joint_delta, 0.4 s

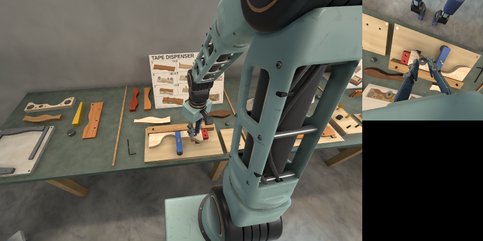R joints -1 13 4 132 -2 35 -27, 372 23 119, 0 -1 -100, -56 83 -1, 27. Torso joints 430. Base. Camera -5 127 680, 62 -7 -78, -11 -99 0

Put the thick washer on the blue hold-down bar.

R395509507491505499740487 B500500500
